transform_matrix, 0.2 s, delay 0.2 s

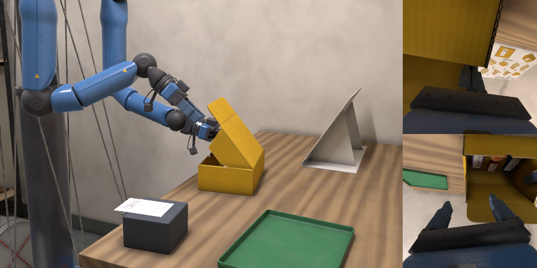R 478 -95 222, 75 -1 -66, -14 98 -16, 86. L 556 122 108, 97 -3 -24, 3 100 0, 6. Base. Camera 793 -1267 454, -24 94 -23, 97 25 1
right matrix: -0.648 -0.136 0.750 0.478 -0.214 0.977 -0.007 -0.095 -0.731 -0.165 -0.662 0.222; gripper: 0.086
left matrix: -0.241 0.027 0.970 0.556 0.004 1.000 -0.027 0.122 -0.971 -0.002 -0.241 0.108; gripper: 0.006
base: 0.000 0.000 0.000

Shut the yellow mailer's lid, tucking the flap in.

right matrix: -0.635 -0.334 0.696 0.467 -0.471 0.882 -0.006 -0.083 -0.612 -0.332 -0.718 0.271; gripper: 0.094
left matrix: -0.237 0.026 0.971 0.556 0.004 1.000 -0.026 0.121 -0.972 -0.003 -0.237 0.109; gripper: 0.000
